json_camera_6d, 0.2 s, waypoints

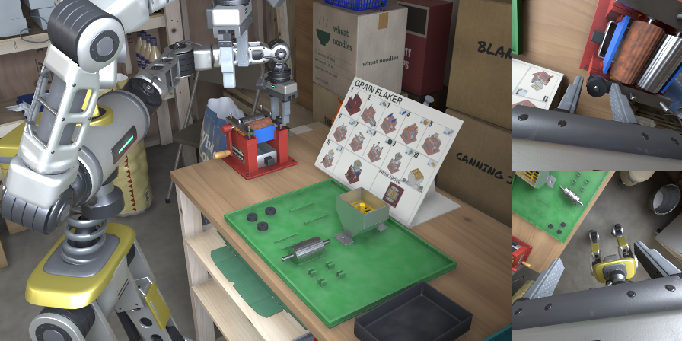R -35 -186 1000, 5 88 48, -18 48 -86, 110. L 77 -165 1680, 5 88 48, -59 -36 73, 42. Base. Camera 817, -5 -88 -48
{"right": {"position": [-0.035, -0.186, 1.000], "rotation": [0.982, 0.044, -0.182, -0.181, 0.476, -0.860], "gripper": 0.110}, "left": {"position": [0.077, -0.165, 1.680], "rotation": [-0.808, 0.317, -0.496, -0.586, -0.359, 0.726], "gripper": 0.042}, "base": [0.000, 0.000, 0.000]}

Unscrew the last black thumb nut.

{"right": {"position": [-0.035, -0.186, 1.000], "rotation": [0.982, 0.044, -0.181, -0.180, 0.477, -0.860], "gripper": 0.110}, "left": {"position": [0.077, -0.165, 1.680], "rotation": [-0.808, 0.318, -0.496, -0.587, -0.359, 0.725], "gripper": 0.002}, "base": [0.000, 0.000, 0.000]}
